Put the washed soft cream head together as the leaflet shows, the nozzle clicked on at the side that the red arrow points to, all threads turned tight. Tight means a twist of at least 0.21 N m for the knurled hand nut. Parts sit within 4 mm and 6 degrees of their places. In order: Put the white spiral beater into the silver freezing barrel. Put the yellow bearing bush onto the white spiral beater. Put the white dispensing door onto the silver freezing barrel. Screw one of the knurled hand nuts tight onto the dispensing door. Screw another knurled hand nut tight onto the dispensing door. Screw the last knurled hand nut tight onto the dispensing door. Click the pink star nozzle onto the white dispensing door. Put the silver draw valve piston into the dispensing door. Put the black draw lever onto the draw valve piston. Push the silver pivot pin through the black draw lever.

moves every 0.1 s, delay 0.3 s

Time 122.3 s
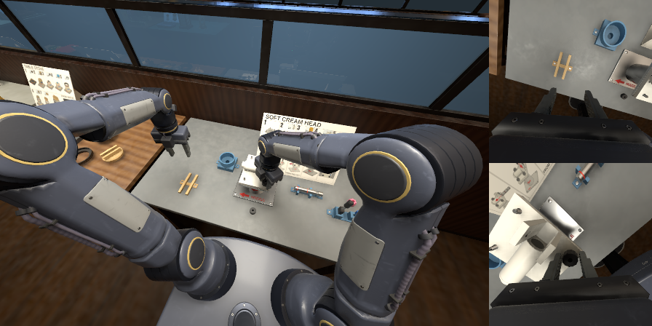C552 R521646334500600500563500422035e548541277 L437624352500600500600500495055e431536279

R500499498500441500500
R500499498500440500500
R501499499500439500500
R501500499500440500500
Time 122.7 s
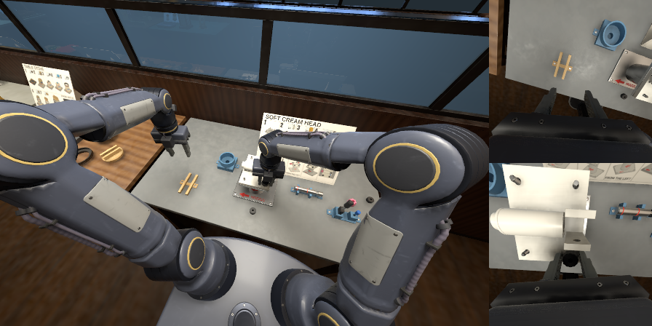C552 R521646334500600500600500498035e557542281 L437623352500600500600500495055e431536279

R500500499500440500500
R500500499500440500500
R501499499500439500500
R501499499500439500500
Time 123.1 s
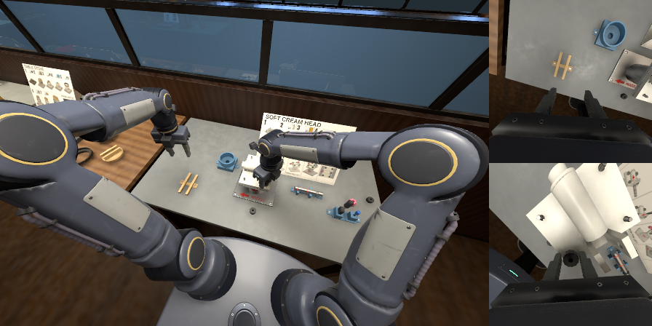C552 R521646334500600500565500576035e564545284 L437623352500600500600500495055e431536279

R501500498500440500500
R500500499500440501500
R500499499500441501500
R500499499500440500500
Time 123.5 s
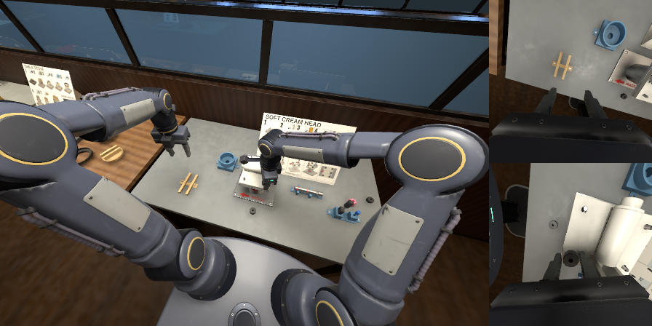C552 R521646334500600500481500598035e570548287 L437623352500600500600500495055e431536279

R501500498500440500500
R501500499500441500500
R501500499500439500500
R500499499500440500500
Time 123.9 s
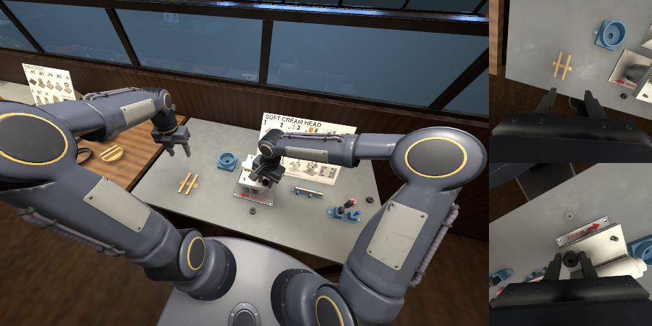C552 R521646334500600500408500539035e578554292 L437623352500600500600500495055e431536279

R500499499500441501500
R500500499500445501481e513516509
R501500499500465500500
R501500499500487500500
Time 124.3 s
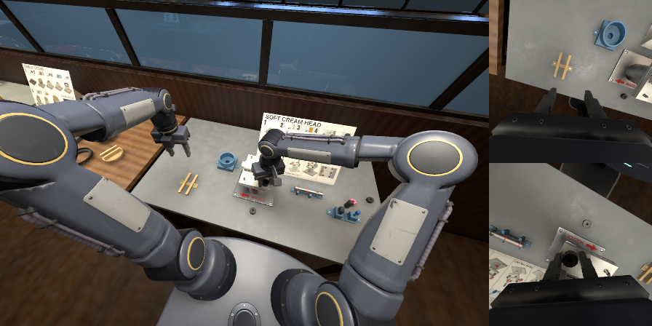C552 R521646334500600500411500454035e583560295 L437623352500600500600500495055e431536279

R500499498
hold
hold
hold
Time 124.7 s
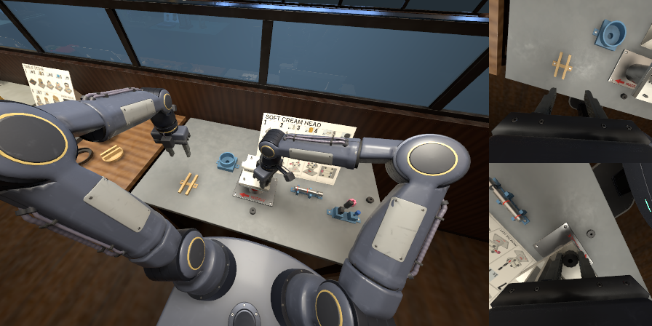C552 R521647334500600500430500428027e585563297 L437624352500600500600500496055e431536279

hold
R500499498500524500500
R500499498500549500500
R500499498500560500500
R500499498500560500500
R500499498500560500500
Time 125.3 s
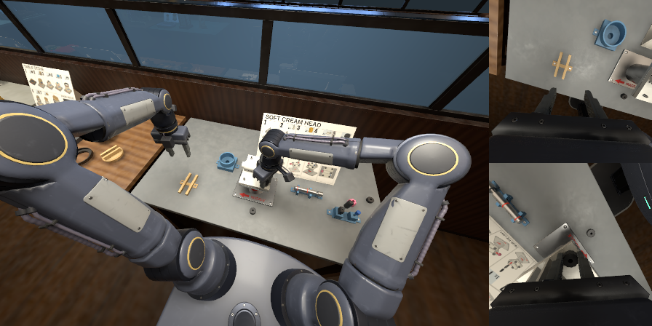C552 R521647334500600500422500438027e584562296 L437624352500600500600500495055e431536279

R500499498500561500500
R500499498500560499500
R500499498500560499500
R500499498500560500500
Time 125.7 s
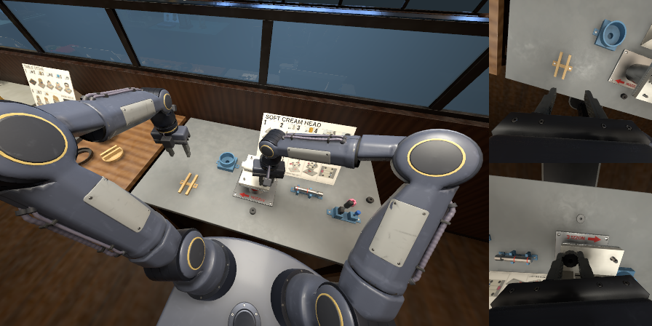C552 R521647334500600500402500520027e579555292 L437624352500600500600500496055e431536279

R501499498500561500500
R501499498500560500500
R501499498500561500500e487493494
R501499498500561500500
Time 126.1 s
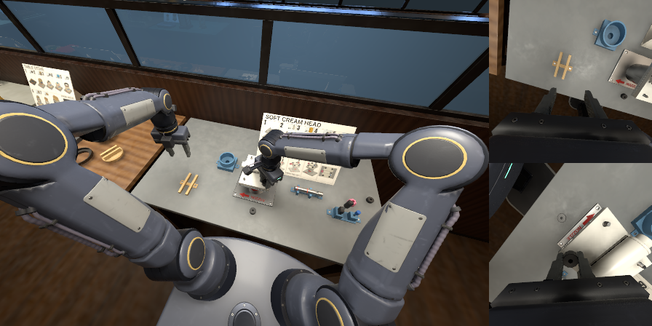C552 R521647334500600500453500588026e573550289 L437624352500600500600500496055e431536279

R501499498500561500500
R501499498500560500500
R501499497500561500500
R501499497500561500500
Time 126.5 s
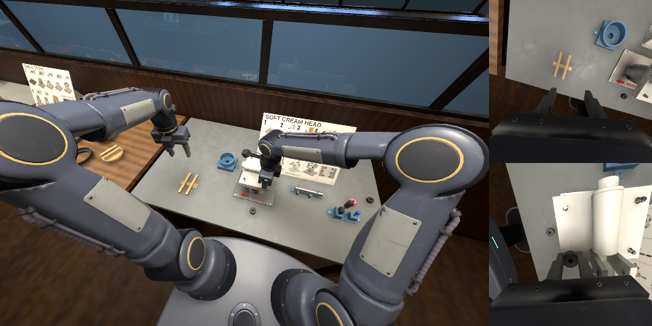C552 R521647334500600500538500593026e567546285 L437624352500600500600500495055e431536279

R500499497500561500500
R500499497500560500500
R500499497499561500500
R500499497499559500500
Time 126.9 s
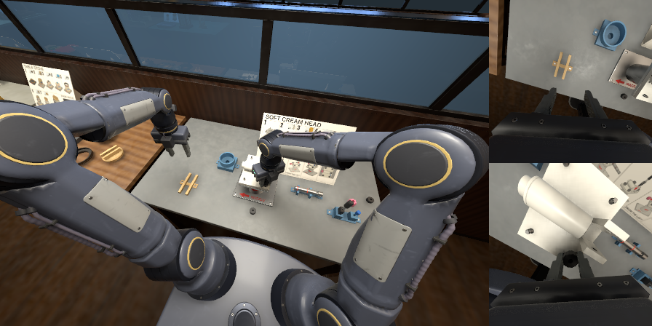C552 R521647334500600500596500530026e560543282 L437624352500600500600500495055e431536279

R500499497500560500500
R500499497500560500500
R500499497500560500500
R500499498500560500500
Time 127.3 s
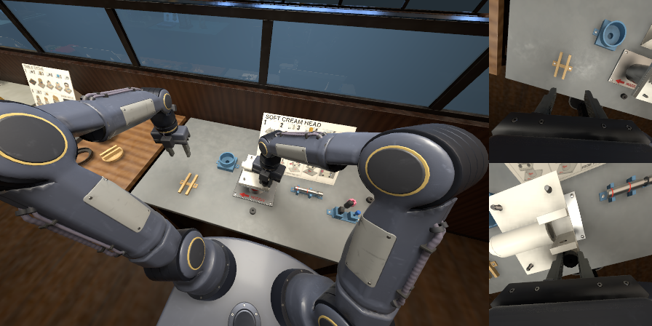C552 R521647334500600500583500445026e553541279 L437624352500600500600500495055e431536279

R499499498500559500500
R499499498500560500500
R499499498500560500500
R500499498500560500500
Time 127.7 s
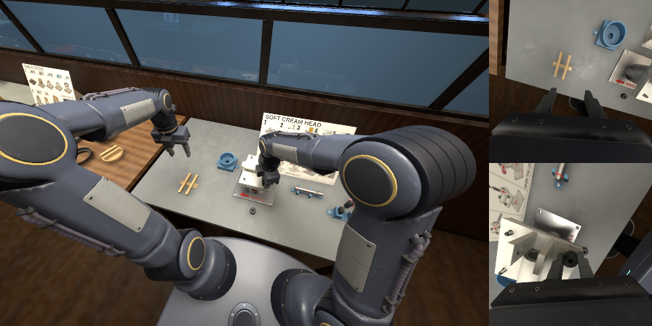C552 R521647334500600500511500401026e544540275 L437624352500600500600500496055e431536279

R500499498500556500510
R500499499500536500509
R500499499500514500500
hold
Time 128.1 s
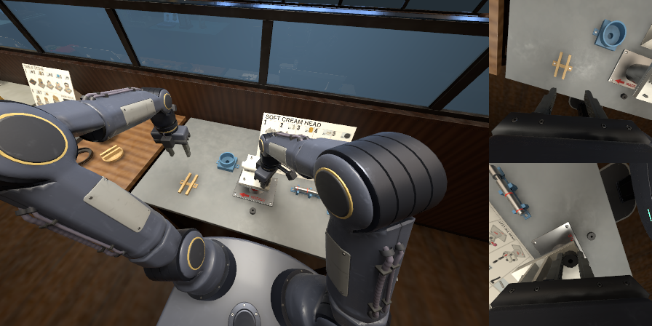C552 R521647334500600500431500428026e534541272 L437624352500600500600500496055e431536279

R501500499500496500500
R501500499500475500500
R501499498500453500500
R501499499500442500500
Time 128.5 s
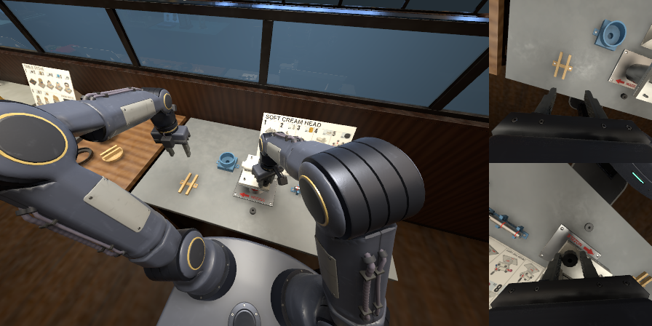C552 R521647334500600500411500454036e530541271 L437624352500600500600500496055e431536279

R501499499500440500500
R500499499500441500500
R500499499500441501500
R501500499500441501500
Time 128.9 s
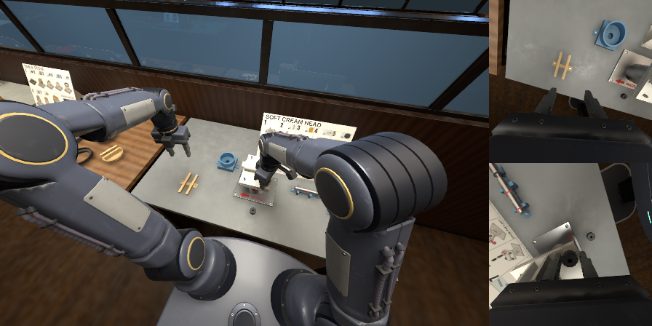C552 R521647334500600500450500413035e537541273 L437624352500600500600500495055e431536279

R501500499500441500500
R501499498500441500500
R500499498500441500500
R501499499500440500500
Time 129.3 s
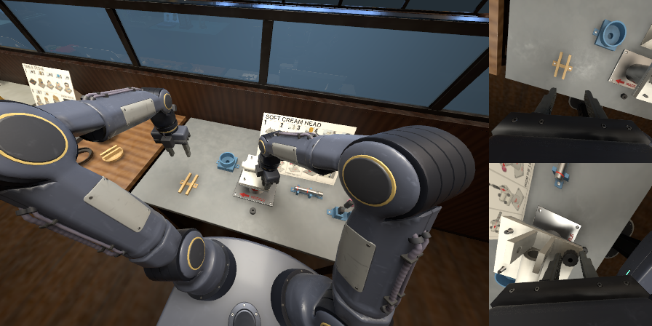C552 R521647334500600500534500406035e546540277 L437624352500600500600500495055e431536279

R501500499500440500500
R501500499500440500500
R500500498500441500500
R500499498500441500500
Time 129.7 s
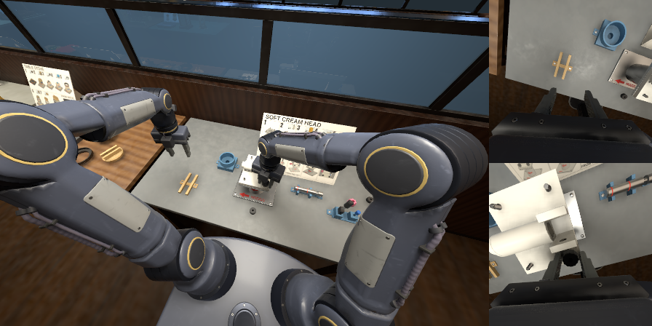C552 R521647334500600500593500464035e554542280 L437624352500600500600500495055e431536279

R501499499500441500500
R501500499500440500500
R500500499500441500500
R500499499500441500500
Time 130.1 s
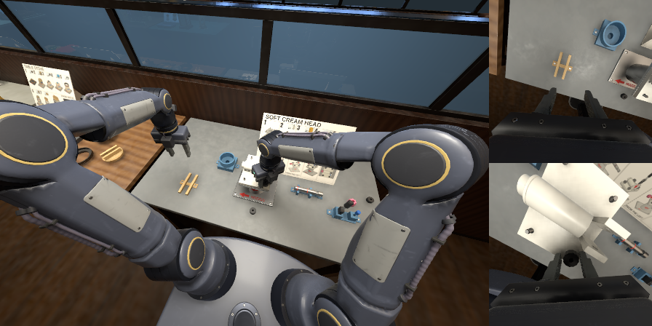C552 R521647334500600500587500549035e562544283 L437624352500600500600500495055e431536279

R501499499500441500500
R501500499500440500500
R501500498500442500500
R500499499500441500500
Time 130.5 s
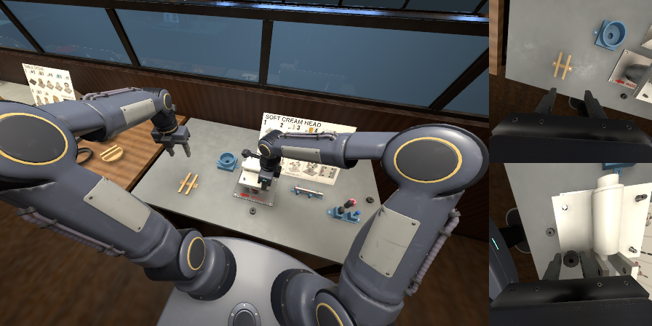C552 R521647334500600500519500598035e568547286 L437624352500600500600500495055e431536279

R501499499500441500500
R500500499500441500500
R501500499500441500500
R501500499500439500500
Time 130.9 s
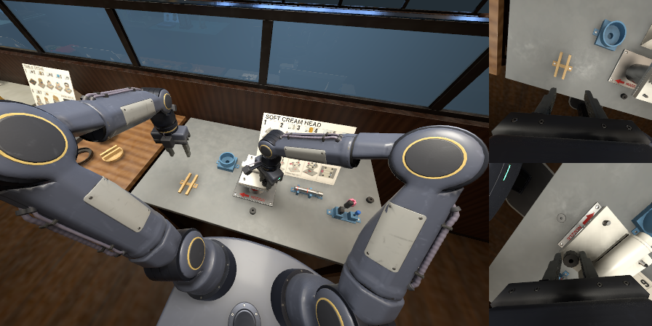C552 R521647333500600500437500578035e575551290 L437624352500600500600500495055e431536279

R500499499500441501500
R500499498500441500500
R500500499500445500480
R501500499500465500500
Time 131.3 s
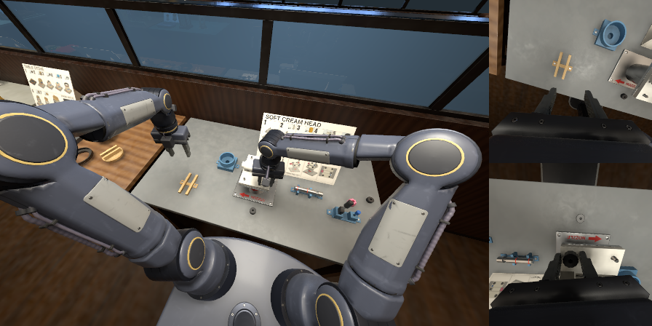C552 R521647334500600500400500501035e580556293 L437624352500600500600500495055e431536279

hold
hold
hold
hold
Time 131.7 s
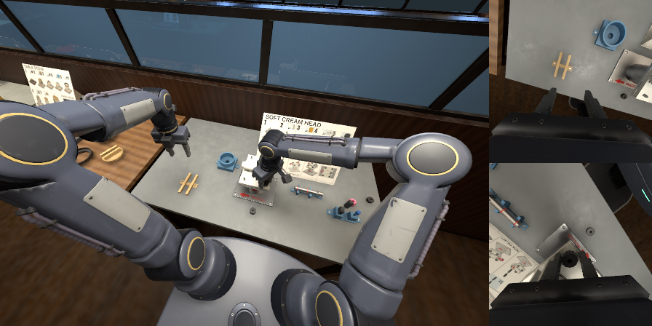C552 R521647334500600500424500435035e584561296 L437624352500600500600500495055e431536279

hold
hold
R500499498500524500500
R500499498500548500500
R500499498500558500500
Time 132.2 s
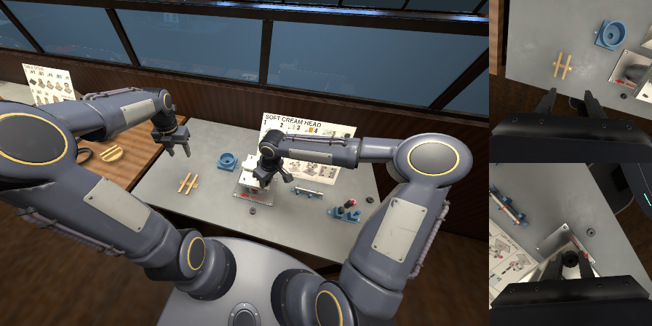C552 R521647334500600500425500434028e584561296 L437624352500600500600500495055e431536279

R500499499500560500500
R500499499500560500500
R500499499500560500500
R500499499500561500500
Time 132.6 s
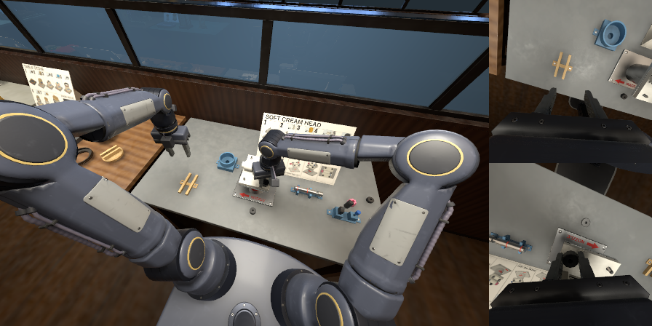C552 R521647333500600500400500493028e581557294 L437624352500600500600500495055e431536279

R500499499500559500500
R501499498500560500500
R501499498500559500500
R501499498500560499500
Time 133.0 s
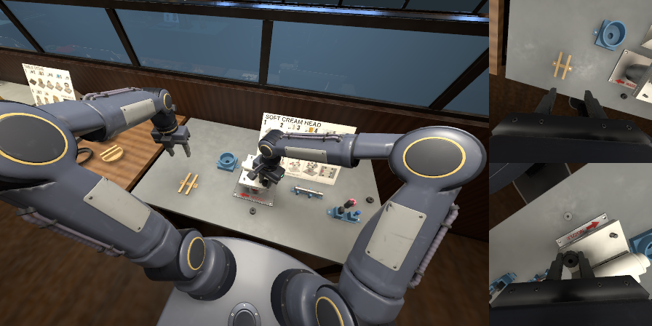C552 R521647334500600500431500572028e575552290 L437624352500600500600500496055e431536279

R501499498500559499500
R501499498500559500500
R501499498500559500500
R501499498500560500500
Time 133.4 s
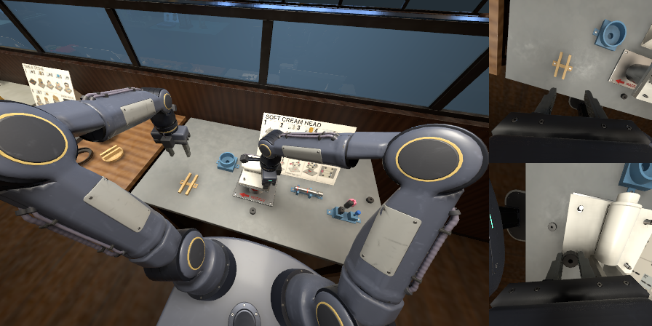C552 R521647334500600500511500599028e569547287 L437624352500600500600500495055e431536279

R501499497500560500500e486495494
R501499497500560500500
R501499497499559500500
R500499497499560500500
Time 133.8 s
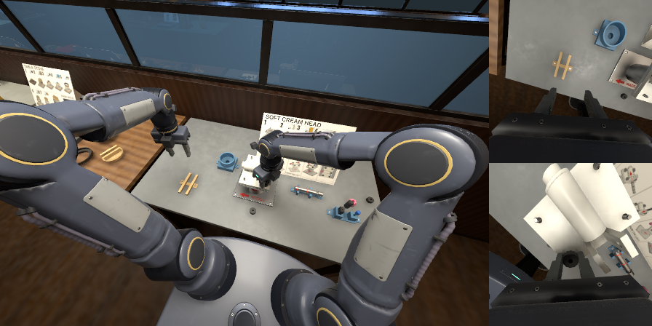C552 R521647334500600500583500556028e562544283 L437624352500600500600500496055e431536279

R500499497499560500500
R500499497500561500500
R500499497500560500500
R500499497500558500500
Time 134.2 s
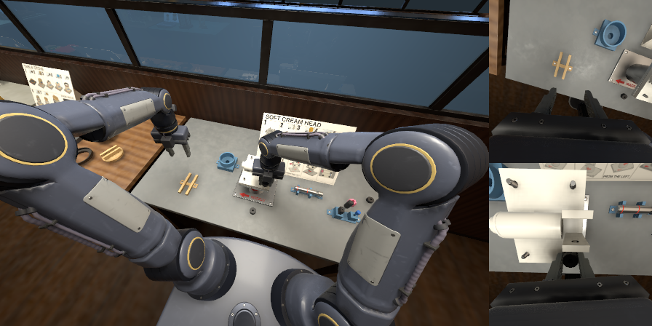C552 R521647334500600500596500474028e556542280 L437623352500600500600500496055e431536279

R500499497500560500500
R500499498500559500500
R499499498500560500500
R499499498500559500500
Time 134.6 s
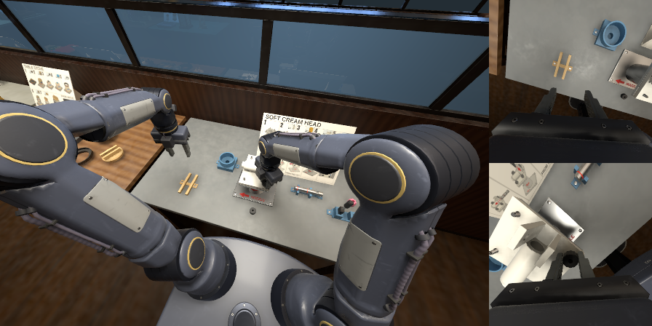C552 R521647334500600500541500409028e547540277 L437624352500600500600500495055e431536279

R499499498500559500500
R500499498500560500500
R500499498500557500500
R500499498500536500500
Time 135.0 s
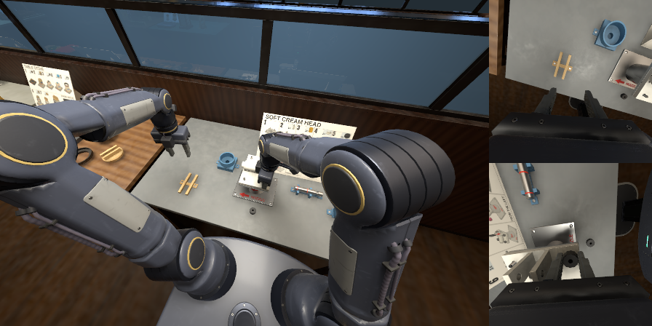C552 R521647334500600500458500409028e538540274 L437623352500600500600500495055e431536279

R500499498500513500500
hold
hold
R500499498500501500510
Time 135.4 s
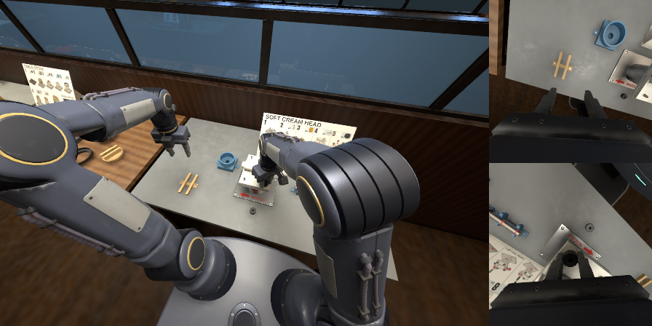C552 R521647334500600500412500452027e530542271 L437624352500600500600500496055e431536279

hold
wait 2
R501499498
hold
R502492498500500500516
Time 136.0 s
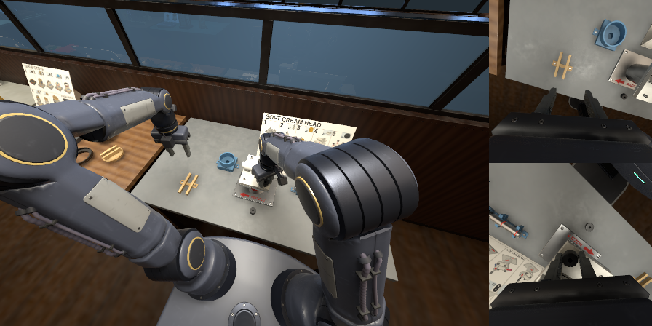C552 R521647334500600500412500453037e529542271 L437624352500600500600500495055e431536279

R501478498
R507473499500493500500 L508504496501500500497
R520482499500483500500 L522512491502500500500
R536495498500471500500 L534519485503501500500
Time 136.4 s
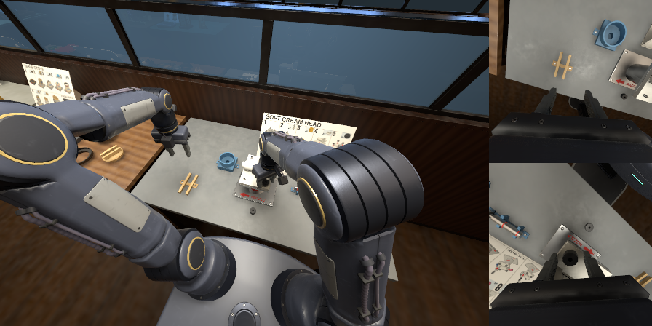C552 R521645333500600500411500454052e530541270 L437624352500600500600500496055e431536279

R549502498500460500500 L542523480503503500500
R557506497500453500500 L543524476503504500500
R560508497500451500500 L543524473504505499500
R560510497500451500500 L542525471504506499500
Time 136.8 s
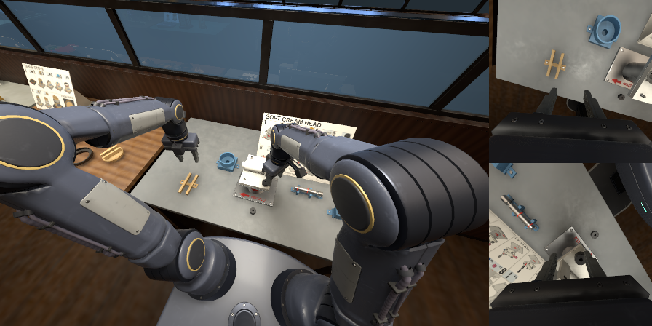C552 R534639334500600500436500423052e543537268 L449631347500600503600500494052e432536278

R559511498500450500500 L542525470504506499500
R559512498500450500500 L542526471503506499500
R559512498500450500500 L542527473503506499500
R559513498500451500500 L542528475504506499500
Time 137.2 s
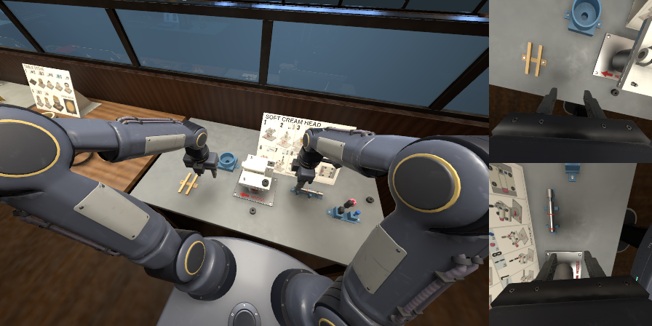C552 R559643333500600500501500400052e561537271 L467642336501600509599501486052e432535279

R558513498500450499500 L543528477504506499500
R558514498501450499500 L543529479503505498500
R557514498501451500500 L542529482503505498500
R558515497500451500500 L543531484503505498500e555511536
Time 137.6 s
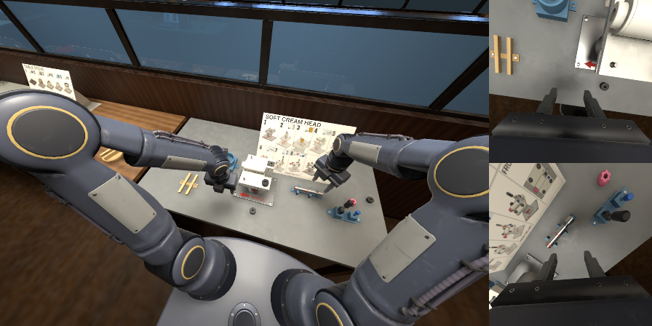C552 R581648333500600500560500420052e573540272 L482652327502599513598501478052e437536287

R557515497500451500500 L543531487503505499500e562514529
R557516498500450499500 L535529490503505499500e560514519
R556516498500451499500 L523524494
R556517498500454499500 L511517497501502499500
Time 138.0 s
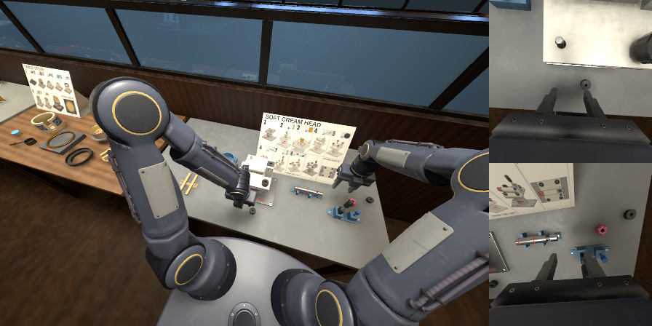C552 R605655333499600500598501479052e587545273 L500665320505598517596500471052e455539303

R554518498500461500500 L504507499
R552520498501473500500 L500501500
R550522498501488500500
R542523498
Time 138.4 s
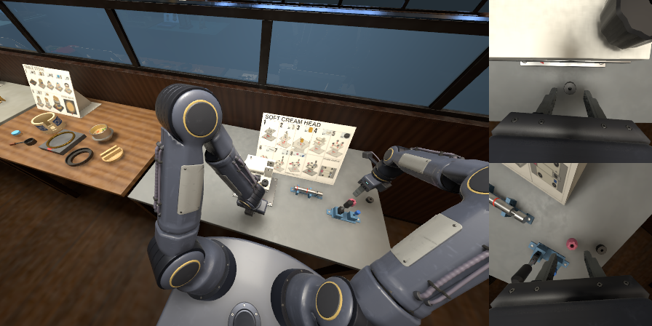C552 R629662333500600500589500545052e601555275 L509675318506598519594501466052e475545309

R527522499500500499500
R511515500
R503507500
hold
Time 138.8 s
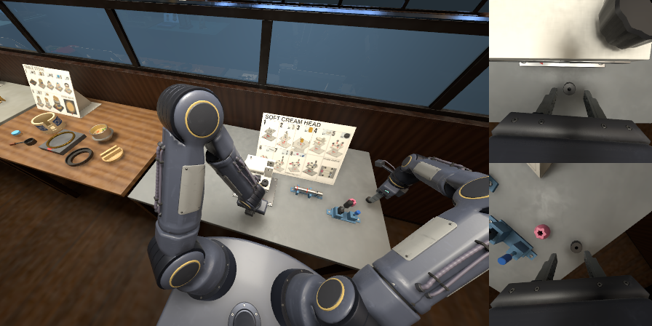C552 R648672332499600500580501560052e613568277 L509675318507598519594500466052e475545309

hold
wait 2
R498498500 L498500500
R497498500
R497498500 L498500500
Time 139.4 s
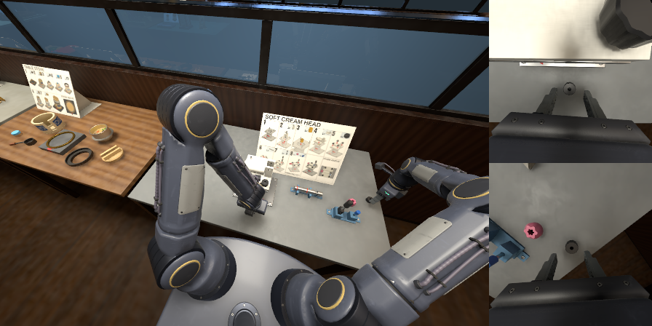C552 R650675332500600500580500560052e615571278 L509675318507598519594500466052e476545309

hold
hold
L499511501501499499500
L499522502
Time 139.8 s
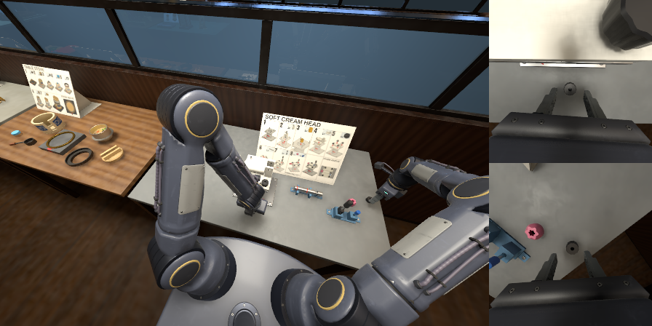C552 R650675332500600500580500560052e614571278 L509675319507598519594500466052e475545309

L499524501500500500500
L499520500500500500464
L499511499
hold
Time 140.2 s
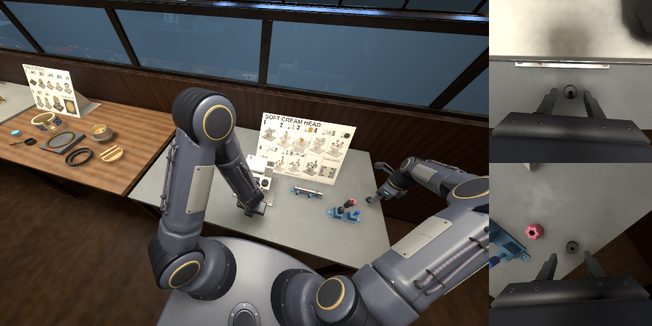C552 R650675332500600500580500560052e614571278 L509681319507598520594500467052e481548311

hold
L499500499
L499500499
hold
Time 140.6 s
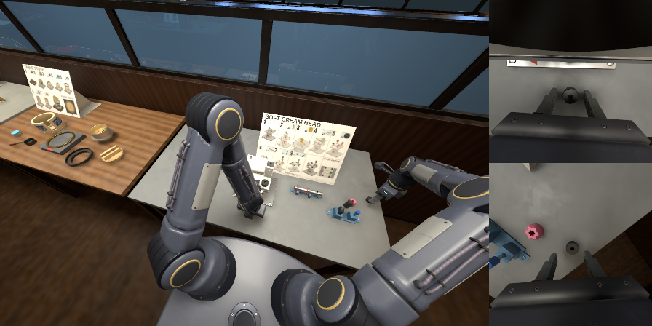C552 R650675332500600500580500560052e614571278 L509685319507598520594500467047e484552315

hold
L499498499
L498488499
L497477499500498500500
L493467496500488500500
